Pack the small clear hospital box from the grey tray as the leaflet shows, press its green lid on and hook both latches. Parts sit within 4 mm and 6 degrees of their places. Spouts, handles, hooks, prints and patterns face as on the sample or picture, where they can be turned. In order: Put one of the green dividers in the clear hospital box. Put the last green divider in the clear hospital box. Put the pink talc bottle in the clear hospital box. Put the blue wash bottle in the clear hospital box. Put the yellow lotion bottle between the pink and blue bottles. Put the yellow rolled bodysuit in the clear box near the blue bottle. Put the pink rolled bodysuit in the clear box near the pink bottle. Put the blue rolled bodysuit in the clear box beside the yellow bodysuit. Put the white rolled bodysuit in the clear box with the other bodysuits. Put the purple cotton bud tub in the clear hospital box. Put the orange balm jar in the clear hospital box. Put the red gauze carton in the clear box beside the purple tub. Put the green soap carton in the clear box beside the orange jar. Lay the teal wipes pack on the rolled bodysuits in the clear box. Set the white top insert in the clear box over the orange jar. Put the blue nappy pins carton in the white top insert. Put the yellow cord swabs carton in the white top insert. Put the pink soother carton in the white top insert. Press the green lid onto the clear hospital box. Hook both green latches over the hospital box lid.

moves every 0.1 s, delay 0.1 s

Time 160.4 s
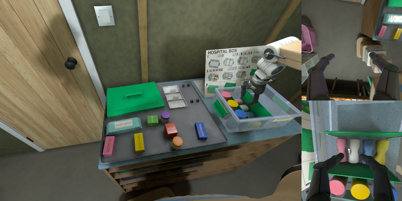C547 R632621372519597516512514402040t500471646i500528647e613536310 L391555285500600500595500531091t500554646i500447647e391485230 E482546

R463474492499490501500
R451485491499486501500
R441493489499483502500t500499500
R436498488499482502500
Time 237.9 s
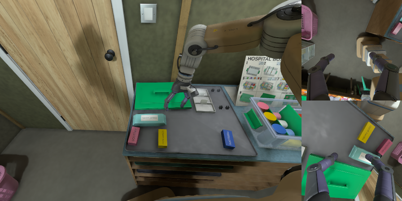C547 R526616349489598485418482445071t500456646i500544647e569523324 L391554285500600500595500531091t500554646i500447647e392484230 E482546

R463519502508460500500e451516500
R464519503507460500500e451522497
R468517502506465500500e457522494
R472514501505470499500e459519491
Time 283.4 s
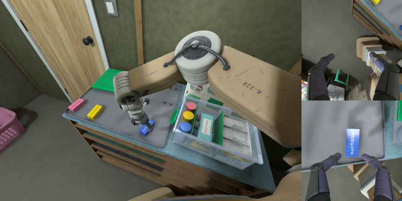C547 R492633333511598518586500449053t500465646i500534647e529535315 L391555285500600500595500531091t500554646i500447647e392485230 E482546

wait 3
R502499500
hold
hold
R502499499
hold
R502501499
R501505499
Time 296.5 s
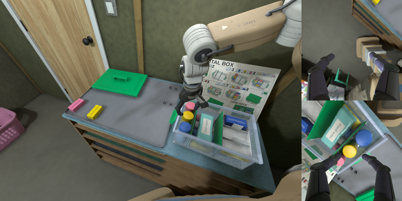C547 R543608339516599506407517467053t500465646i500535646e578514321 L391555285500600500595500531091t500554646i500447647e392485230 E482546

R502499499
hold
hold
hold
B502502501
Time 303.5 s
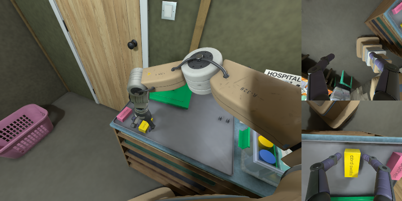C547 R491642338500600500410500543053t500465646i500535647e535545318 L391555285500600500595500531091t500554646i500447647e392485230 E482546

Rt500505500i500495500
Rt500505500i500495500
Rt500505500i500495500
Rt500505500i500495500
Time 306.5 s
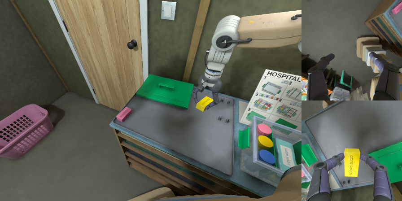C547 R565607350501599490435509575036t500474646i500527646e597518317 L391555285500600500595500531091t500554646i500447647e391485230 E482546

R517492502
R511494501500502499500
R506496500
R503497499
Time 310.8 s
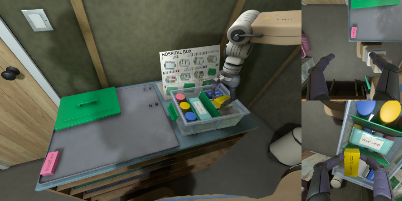C547 R585606353503598482460517590036t500474646i500527646e599521317 L391555285500600500595500531091t500554646i500447647e391485230 E482546

R521502502498513496500
R514501500499509497500
R509499499499505498500
R505499499500503498500
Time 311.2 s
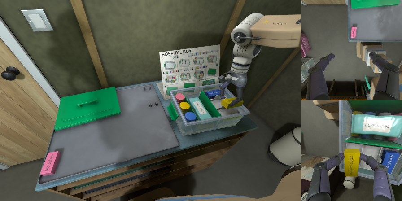C547 R593608354504598479476522595036t500474646i500527646e598523318 L391555285500600500595500531091t500554646i500447647e391485230 E482546

R502499499
hold
R500498498500500500500
hold
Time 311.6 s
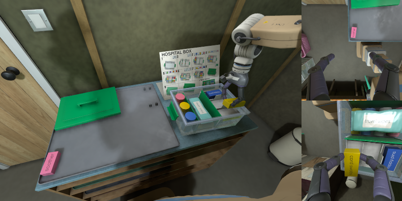C547 R595608354505598478479522595036t500474646i500527646e597523318 L391555285500600500595500531091t500554646i500447647e391485230 E482546

hold
hold
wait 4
R499501497500500498500
R499503496501500497500
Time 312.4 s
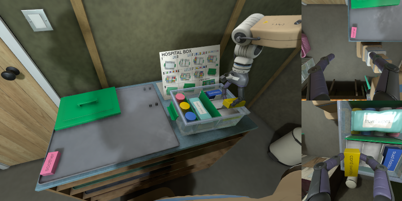C547 R595608354505597478479522595036t500474646i500527646e597523318 L391555285500600500595500531091t500554646i500447647e391485230 E482546

R499507496502500498500
R499512497501500498500
R499517497
R499520498
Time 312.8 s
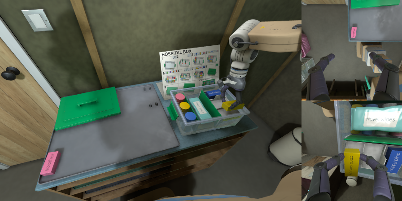C547 R594614353509597479480522595036t500474646i500527646e598526318 L391555285500600500595500531091t500554646i500447647e391485230 E482546

R500519498
R500516499
R500511499
R499507498
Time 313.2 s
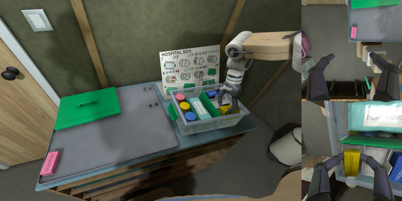C547 R594621353509597479480522595036t500474646i500527646e598530319 L391555285500600500595500531091t500554646i500447647e391485230 E482546

R499503498501500500500
hold
R500499498
hold
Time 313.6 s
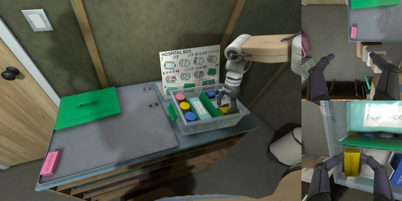C547 R594623353509598480480522596036t500474646i500527646e598531319 L391555285500600500595500531091t500554646i500447647e391485230 E482546

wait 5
R500498498
hold
hold
Rt500506499i500489497
Rt500502499i500496499
Rt500499500i500501500
Rt500497500i500503500
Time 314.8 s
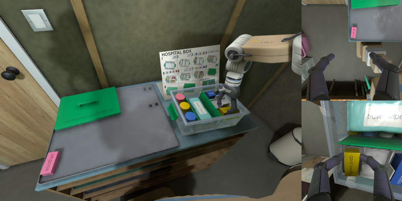C547 R594623353509598480480522596037t500473646i500527646e598531319 L391555285500600500595500531091t500554646i500447647e391485230 E482546

Rt500496500i500504500
hold
hold
Rt500498500
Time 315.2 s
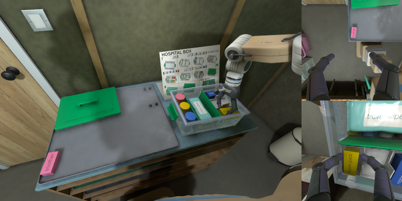C547 R594623353509598480480522596044t500470646i500530646e598531319 L391555285500600500595500531091t500554646i500447647e391485230 E482546

R500497498t500498500
R500493498
R500487498t500497500e497490500
R500481498
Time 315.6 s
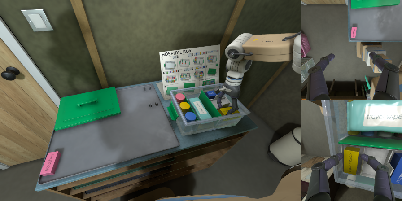C547 R595622353509598480480522596045t500469646i500531646e598531319 L391555285500600500595500531091t500554646i500447647e391485230 E482546

R498477498t500499500
R494479497500498501500
R488485495500496501500t500498500i500504500
R476489491500493502500
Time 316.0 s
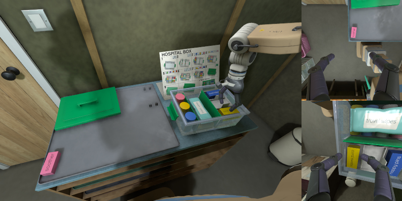C547 R592613352508598480477521595048t500467646i500532646e599525317 L391555285500600500595500531091t500554646i500447647e391485230 E482546

R464491488501489503500
R453493484501486504500e491488501
R445495481501483504500e486487503
R441495479502482504500e481492506
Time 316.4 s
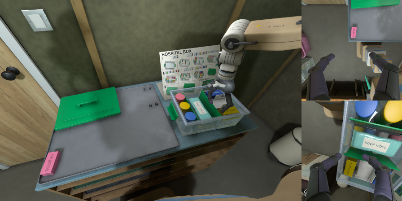C547 R576611347507598483460518590053t500465646i500535646e598521317 L391555285500600500595500531091t500554646i500447647e391485230 E482546

R441496480502482505500e478495507
R447496483501483505500
R454496485501485504500
R464497487501489503500
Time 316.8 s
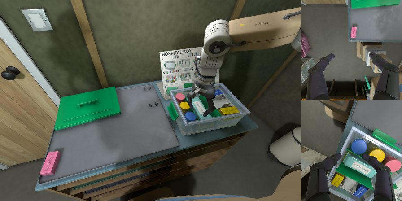C547 R552609340506599488437513576053t500465646i500535646e590518319 L391555285500600500595500531091t500554646i500447647e392485230 E482546

R472498490500491502500
R482498493500494502500
R488498495500496502500
R494499497
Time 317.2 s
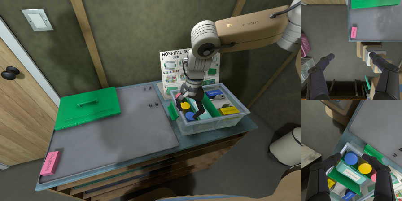C547 R541608336505599489427511568053t500465646i500535646e582517321 L391555285500600500595500531091t500554646i500447647e392485230 E482546

R498499498
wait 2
R500499499
hold
B500503501
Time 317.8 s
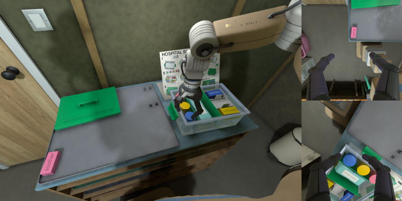C547 R540608336504599489427510568053t500465646i500535646e582517321 L391555285500600500595500531091t500554646i500447647e392485230 E482546

B502512507
B503524516
B504536524
R495497497501499499500 B505545530
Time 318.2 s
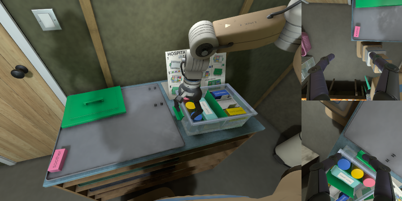C547 R539609336504599489427510568053t500465646i500535646e582517321 L390554285499600500595501531091t500554646i500447647e392485231 E482546

B506553535
B506558538
B507563541
B507563542
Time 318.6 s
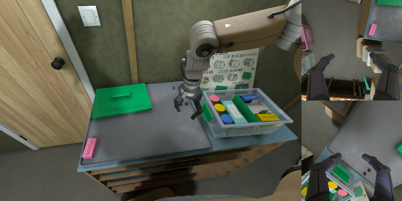C547 R539609335504599490427510567053t500465646i500535646e581517321 L391554285500600500595500531091t500554646i500447647e391485230 E482546

B506560540
B505554536
B505547531
B504537524
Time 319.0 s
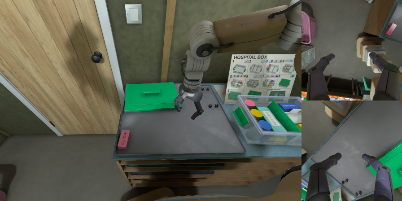C547 R540608336505599490427510567053t500465646i500535646e583517322 L392555285500600500595500531091t500554646i500447647e393485230 E482546

B503525517
B502513509
hold
hold
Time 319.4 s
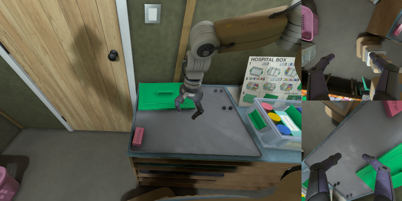C547 R541608336505599490427510567053t500465646i500535646e584517322 L392555286500600500595500531091t500554646i500447647e394484230 E482546

hold
hold
hold
hold
